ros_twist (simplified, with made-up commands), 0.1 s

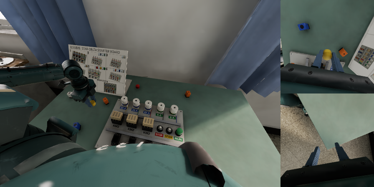R 300 -449 170, 0 1 -100, 100 0 0, 50. L 303 413 112, 2 0 -100, 98 21 2, 28. Base. Head 25 47. Camera 101 34 549, 62 29 -73, 42 -91 0

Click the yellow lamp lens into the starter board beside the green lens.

right_twist: {linear: {x: 0.000, y: 0.000, z: 0.000}, angular: {x: 0.00, y: 0.00, z: 0.00}}
right_gripper: {position: 0.050}
left_twist: {linear: {x: 0.044, y: -0.277, z: -0.002}, angular: {x: 0.00, y: 0.00, z: 0.00}}
left_gripper: {position: 0.001}
cmd_vel: {linear: {x: 0.000, y: 0.000}, angular: {z: 0.00}}
head: {pan: 0.00, tilt: 0.00}
